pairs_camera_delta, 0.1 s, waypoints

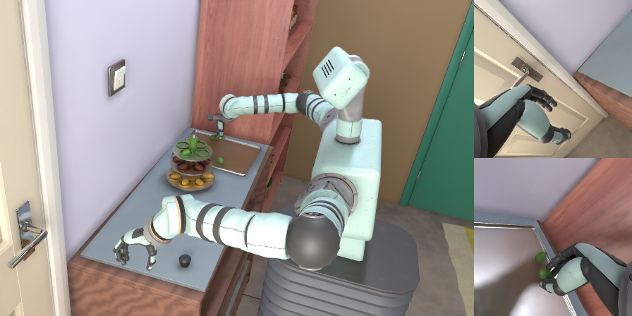R -69 -93 1926, -12 86 49, -15 -51 85, 16, tips 14 24 104, 18 54 105, 3 53 106. L -223 233 1050, -12 86 50, 95 25 -20, 45, tips 13 -10 105, 18 -68 106, 3 -68 106. Base. Camera 948, 12 -86 -50

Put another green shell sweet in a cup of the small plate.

R: position x=+0 y=+1 z=+1 rotation rx=-0.1 ry=+0.7 rz=+0.5 grip=-15 thumb thumb_x=+0 thumb_y=+5 thumb_z=-1 index index_x=-1 index_y=-3 index_z=-1 middle middle_x=+0 middle_y=-3 middle_z=-1 | L: position x=+0 y=+0 z=+0 rotation rx=+0.1 ry=+0.0 rz=+0.0 grip=+1 thumb thumb_x=+0 thumb_y=+0 thumb_z=+0 index index_x=+0 index_y=+0 index_z=+0 middle middle_x=+0 middle_y=+0 middle_z=+0 | base forward=+0 left=+0 turn_left=+0.0
